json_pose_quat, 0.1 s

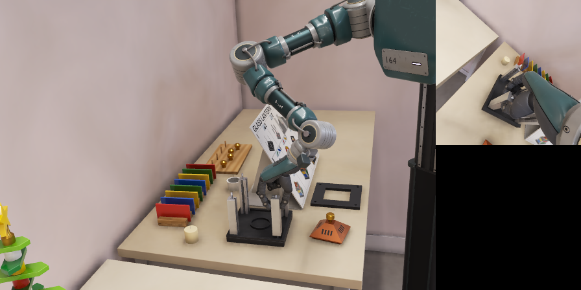R 448 -91 120, 0 -2 -100, 66 -75 2, 18, tips 14 30 125, 24 62 125, 6 63 125, -10 42 56, -22 41 51. Base. Camera 1085 771 714, -45 -81 -36, -85 52 -9
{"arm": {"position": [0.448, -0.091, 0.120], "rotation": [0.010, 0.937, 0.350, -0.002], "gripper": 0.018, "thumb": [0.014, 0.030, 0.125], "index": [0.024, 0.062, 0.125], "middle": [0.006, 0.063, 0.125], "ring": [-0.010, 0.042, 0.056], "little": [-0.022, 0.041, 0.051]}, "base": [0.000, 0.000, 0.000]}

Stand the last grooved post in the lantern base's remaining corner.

{"arm": {"position": [0.448, -0.091, 0.112], "rotation": [0.012, 0.937, 0.350, -0.003], "gripper": 0.003, "thumb": [0.015, 0.042, 0.122], "index": [0.023, 0.059, 0.124], "middle": [0.005, 0.058, 0.122], "ring": [-0.010, 0.042, 0.057], "little": [-0.021, 0.041, 0.052]}}
